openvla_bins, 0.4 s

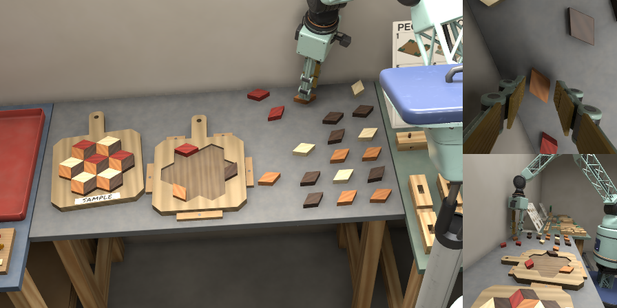R 225 -197 2029, -5 61 79, -41 71 -57, 46. Base. Camera 2285, -6 -65 -76

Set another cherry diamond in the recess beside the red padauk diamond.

129 140 142 127 126 126 67 128 128 128
